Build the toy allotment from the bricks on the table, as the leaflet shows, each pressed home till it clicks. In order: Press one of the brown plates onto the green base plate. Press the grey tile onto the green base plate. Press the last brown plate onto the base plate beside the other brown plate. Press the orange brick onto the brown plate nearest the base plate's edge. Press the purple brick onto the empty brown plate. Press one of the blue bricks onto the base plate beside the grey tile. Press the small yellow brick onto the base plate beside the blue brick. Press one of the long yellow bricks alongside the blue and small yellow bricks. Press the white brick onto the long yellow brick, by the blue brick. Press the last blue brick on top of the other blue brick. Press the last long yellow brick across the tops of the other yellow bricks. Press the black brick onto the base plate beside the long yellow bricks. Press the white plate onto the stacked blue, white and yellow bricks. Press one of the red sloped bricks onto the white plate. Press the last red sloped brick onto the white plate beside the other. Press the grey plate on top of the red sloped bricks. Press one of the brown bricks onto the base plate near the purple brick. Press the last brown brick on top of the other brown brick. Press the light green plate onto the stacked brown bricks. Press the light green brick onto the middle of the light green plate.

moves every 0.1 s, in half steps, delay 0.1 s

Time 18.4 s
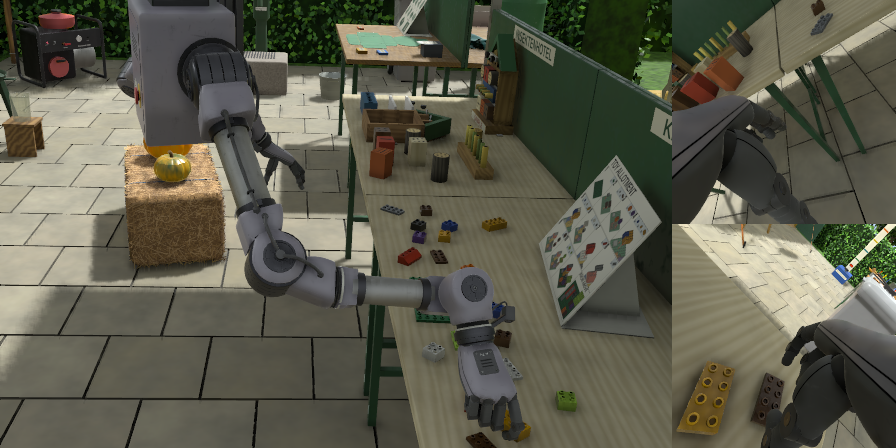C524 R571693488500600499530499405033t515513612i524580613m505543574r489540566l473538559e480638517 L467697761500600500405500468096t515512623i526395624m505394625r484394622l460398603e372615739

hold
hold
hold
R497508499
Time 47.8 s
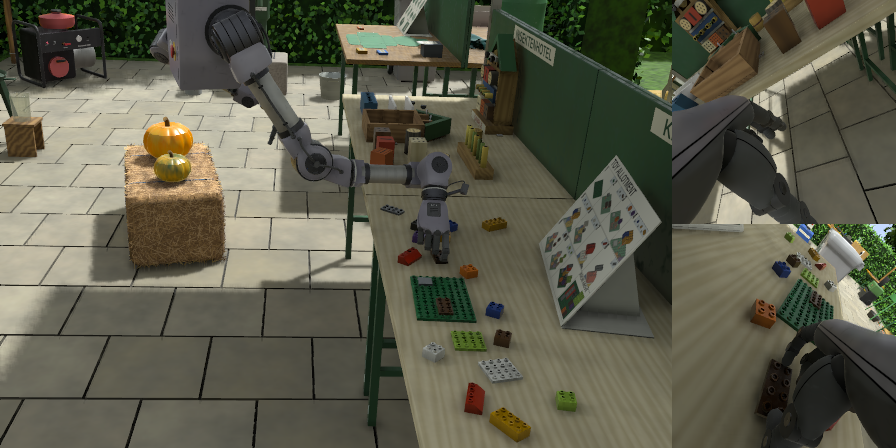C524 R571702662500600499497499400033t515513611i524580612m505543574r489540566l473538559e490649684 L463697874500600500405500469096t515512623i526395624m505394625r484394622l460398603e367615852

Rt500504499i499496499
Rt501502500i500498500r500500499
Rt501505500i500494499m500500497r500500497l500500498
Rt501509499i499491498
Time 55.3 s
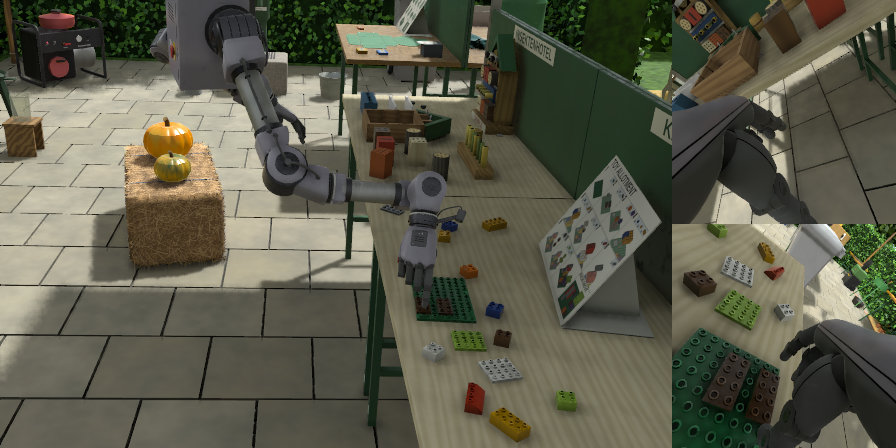C524 R554692598499600500483500401062t515498623i525598625m505553607r489540566l473537559e477639633 L463697874500600500405500469096t515512623i526395624m505394625r484394622l460398603e367615852

Rm500537510
Rt500497500i500501500m500518500
hold
Rt500505501i500496501m500501499
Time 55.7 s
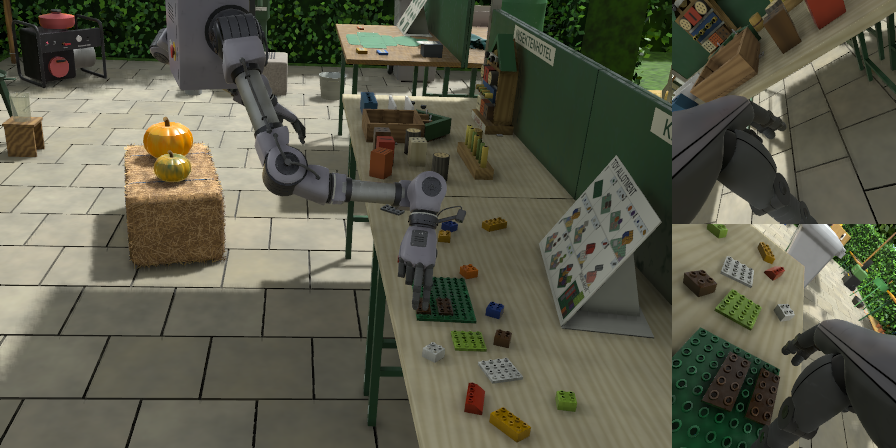C524 R554692598499600500483500401096t515488623i526606624m505603626r489540566l473537559e477639633 L463697874500600500405500469096t515512623i526395624m505394625r484394622l460398603e367615852

R501496502t500509502i499492501m500494499
R504490505500498500500t500512502i499490501m500490500
R517488519500490500500t500511501i499490500m500489500
R533490538500482500500t500508500i499490500m500489500
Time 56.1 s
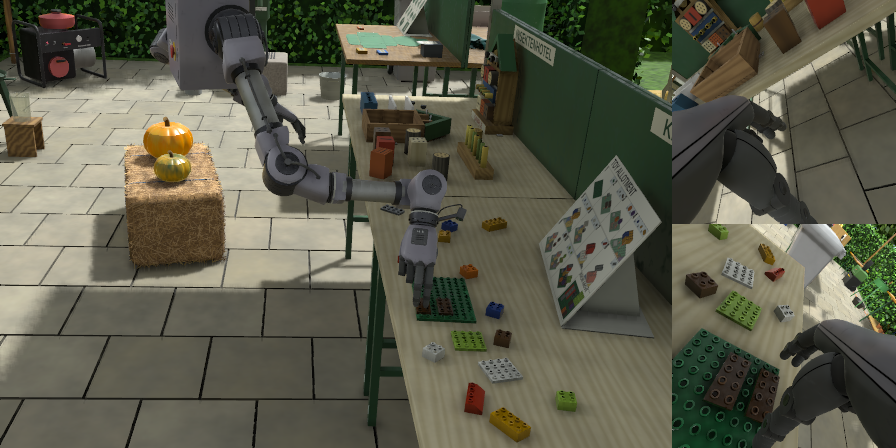C524 R555691599499600500484500401084t515497625i525596626m505597625r489540566l473537559e477639632 L463697874500600500405500469096t515512623i526395624m505394625r484394622l460398603e367615852

R549496562500474500500i499489500m500489500
R560500577499468498500t500502498i499489500m500489500
R565502584499464498500t500505499i499489500m500489500
R567502585500462500500t500508500i499489500m500489500
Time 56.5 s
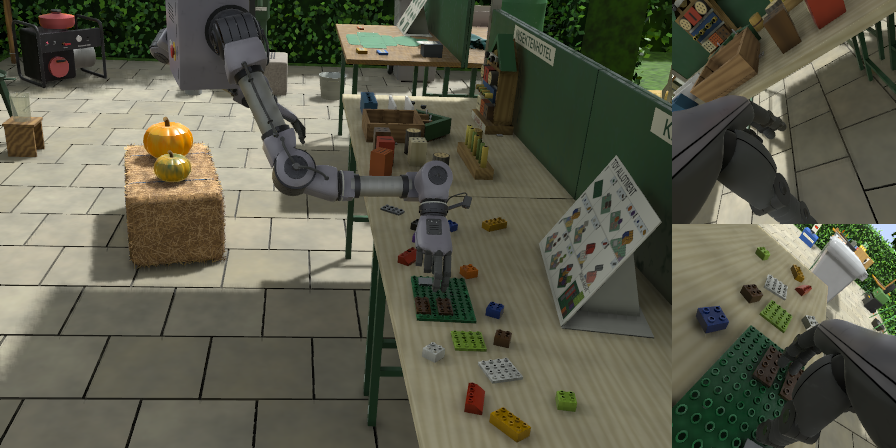C524 R564690610499600500501500400065t515504625i524584626m505585625r489540566l473537559e481642641 L463697874500600500405500469096t515512623i526395624m505394625r484394622l460398603e367615852

R569500588502460499500t500510500i500495500m500495500
R568500587501462497500t500511500i500496500m500495500
R563500580499464498500t500502500i500497500m500498500
R558500573499468498500t501510499i499492499m500492499r500501498l500500499
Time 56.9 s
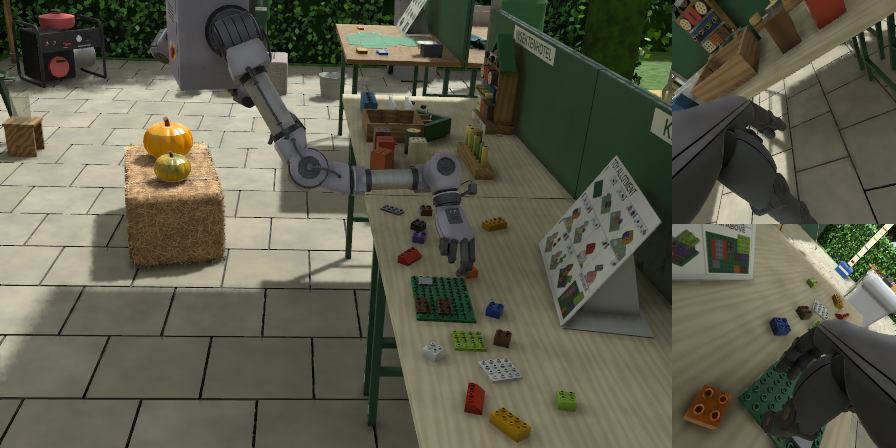C524 R580690630499600500531500405043t515516624i523574626m505575625r489540566l473537559e488645655 L463697874500600500405500469096t515512623i526395624m505394625r484394622l460398603e367615851

R545500557501476497500t500501500i500500499m500499500r500501500l500500501
R531502539502482499500t500503500i500502500
R517504521500490500500r500500501l500500501
hold
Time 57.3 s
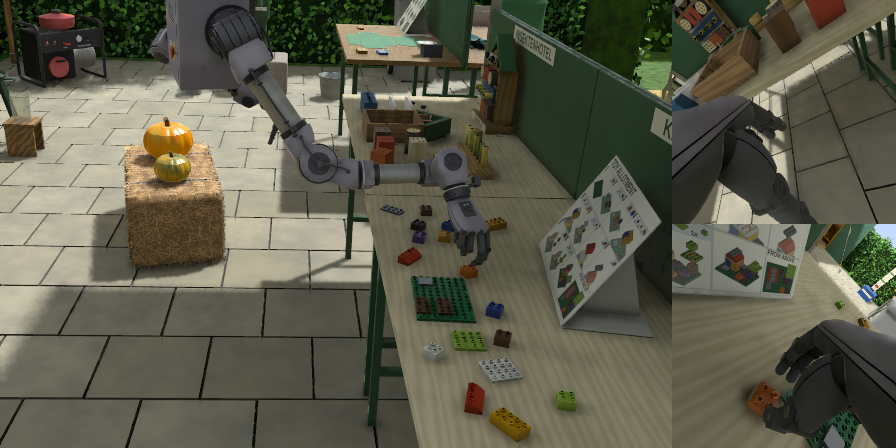C524 R588690640500600500546500411037t515519624i523572625m505572625r489541566l473537560e494645665 L463697874500600500405500469096t515512623i526395624m505394625r484394622l460398603e367615852

hold
hold
Rt500501500
hold
R500504500
